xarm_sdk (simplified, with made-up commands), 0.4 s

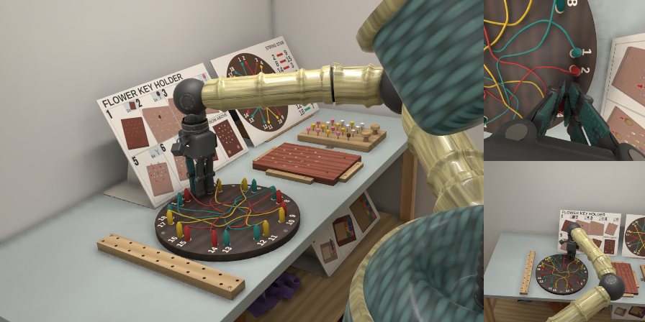R 806 -470 44, -1 -1 -100, 96 -27 -1, 11. Camera -7 452 618, 55 -74 -39, -82 -57 -6
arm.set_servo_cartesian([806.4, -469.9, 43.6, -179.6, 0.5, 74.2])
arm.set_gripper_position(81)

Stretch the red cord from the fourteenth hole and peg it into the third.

arm.set_servo_cartesian([806.7, -470.4, 42.8, -179.5, 0.2, 74.2])
arm.set_gripper_position(174)
